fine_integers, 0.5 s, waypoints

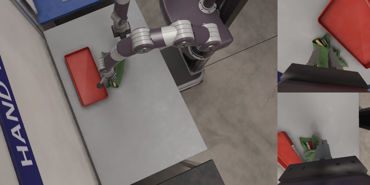R 381 -86 132, 0 0 -100, -100 10 0, 2. L 529 97 84, -1 1 -100, 53 -85 -1, 32. Base. Camera 514 528 1462, -7 -21 -98, -93 38 -1
38070,-8598,13192,-21068,23262,-35,172,52880,9702,8351,-30071,-8708,160,3151,0,0,0

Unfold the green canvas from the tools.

38076,-8617,13187,-21064,23258,-21,8,54920,3353,6232,-31230,-3182,48,3151,-16,-10,0
